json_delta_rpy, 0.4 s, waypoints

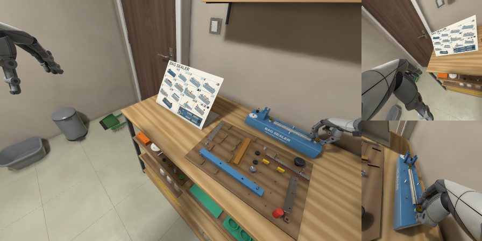R 616 -604 83, 4 0 -100, 98 19 4, 24, tips 15 32 134, 25 74 136, 7 69 135, -11 44 71. L 473 398 414, 0 0 -100, -100 0 0, 104, tips 9 10 133, 25 -112 135, 6 -113 135, -11 -113 131. Base. Camera 139 3 569, 76 5 -65, 6 -100 0

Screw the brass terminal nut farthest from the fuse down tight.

{"right": {"position": {"x": -0.3, "y": 2.2, "z": 1.3}, "rotation": {"roll": 0.2, "pitch": 0.2, "yaw": 35.1}, "grip": 0.19, "thumb": {"thumb_x": -0.4, "thumb_y": 0.2, "thumb_z": 0.0}, "index": {"index_x": 0.1, "index_y": -8.0, "index_z": -2.0}, "middle": {"middle_x": -0.5, "middle_y": -0.3, "middle_z": 0.0}, "ring": {"ring_x": 0.0, "ring_y": 0.1, "ring_z": -0.2}}, "left": {"position": {"x": -1.0, "y": 0.4, "z": 0.3}}, "base": {"forward": -0.1, "left": 0.0, "turn_left": 0.0}}
